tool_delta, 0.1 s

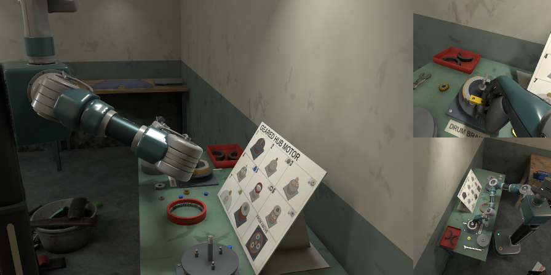R -75 526 1222, -5 90 44, 99 -3 17, 3, tips 18 33 106, 18 59 108, 6 44 67, -10 41 60, -22 41 54. Base. Camera 585, 0 32 95, 100 -1 0

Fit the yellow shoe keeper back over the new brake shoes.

R500500500500500500499m500500500r500500500l500500500 B500500500
